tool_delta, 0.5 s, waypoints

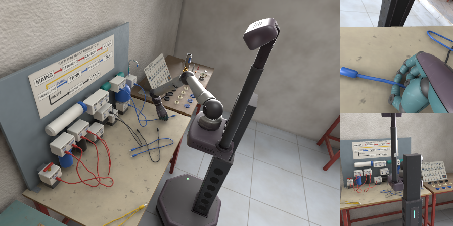R 129 1160 1385, 26 96 12, 44 -1 -90, 0, tips 18 36 106, 19 53 108, 7 45 65, -10 42 57, -22 42 52. Base. Camera 1161, 9 62 78, 99 -14 0

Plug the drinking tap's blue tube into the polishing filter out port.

R500500501501501499501t500496500i499507499m499499505r500500503l501498503 B500500500
